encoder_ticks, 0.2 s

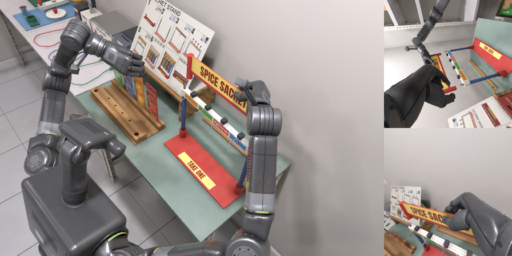R joints 139 43 -77 76 108 -63 56, 594 -132 420, 13 76 -64, 98 0 19, 0, tips 16 40 124, 22 56 126, 4 52 124, -12 49 122, -27 55 108. L joints 127 50 -45 101 107 -83 -50, 470 175 390, 81 -12 -58, 13 99 -1, 13, tips 15 -27 125, 15 -66 126, 6 -43 74, -10 -40 66, -21 -39 60. Torso joints 128. Base. Camera 13 -479 1003, 49 44 -75, 71 -70 5
3628,2540,1168,2916,3277,1333,2684,0,16,40,124,22,56,126,4,52,124,-12,49,122,-27,55,108,3489,2618,1531,3194,3261,1102,1479,13,15,-27,125,15,-66,126,6,-43,74,-10,-40,66,-21,-39,60,128,0,0,2048

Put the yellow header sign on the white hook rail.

3640,2579,1153,2991,3280,1369,2719,0,17,58,117,21,46,123,4,50,122,-12,47,121,-27,55,108,3488,2618,1530,3193,3261,1102,1478,13,15,-27,124,15,-67,126,6,-44,74,-10,-40,66,-21,-39,60,128,0,0,2048
